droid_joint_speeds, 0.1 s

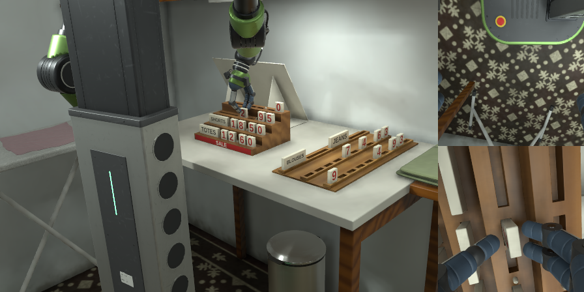R joints -32 40 43 24 -98 43, 577 137 983, 23 8 -97, 95 -23 21, 21, tips 0 -20 145, 12 19 147, -12 19 146. L joints -4 -34 89 -1 -93 -1, 92 222 773, 2 -1 -100, -100 9 -2, 126, tips 0 75 145, 12 -74 147, -12 -74 147. Torso joints 816. Base. Camera -773 -784 1398, 75 58 -33, 59 -80 -7

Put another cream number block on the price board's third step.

[-0.04, -0.56, 1.22, -0.12, -0.04, 0.06, 0.80, 0.000, 0.000, 0.000, 0.000, 0.000, 0.000, 0.000, 0.000, 0.000, 0.00, 0.00, 0.00, 0.00, 0.00, 0.00, 0.00, 0.000, 0.000, 0.000, 0.000, 0.000, 0.000, 0.000, 0.000, 0.000, 0.000, 0.000, 0.000, 0.00]
